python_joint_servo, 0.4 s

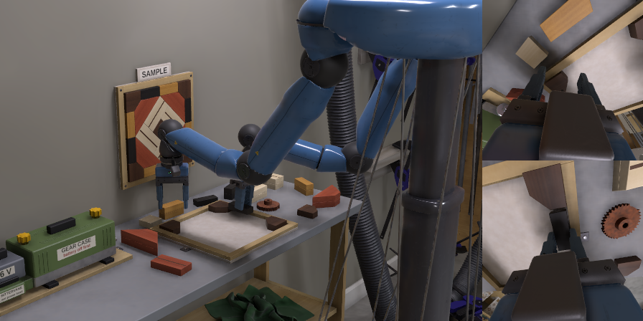R joints -32 16 91 -4 -100 31, 487 25 48, 12 0 -99, 0 -100 0, 28. L joints 0 29 75 0 -104 -48, 603 212 73, -1 0 -100, -75 -67 1, 64. Torso joints 752. Base. Camera -868 1646 852, 61 -73 -30, -76 -64 0
right.servo_j([-0.564, 0.274, 1.581, -0.063, -1.748, 0.547])
right.gripper.move(0.028)
left.servo_j([-0.007, 0.506, 1.307, 0.000, -1.821, -0.834])
left.gripper.move(0.064)
torso.move(0.752)
base.move(0.000, 0.000, 0.000)

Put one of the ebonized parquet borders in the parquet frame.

right.servo_j([-0.557, 0.268, 1.551, -0.062, -1.711, 0.543])
right.gripper.move(0.000)
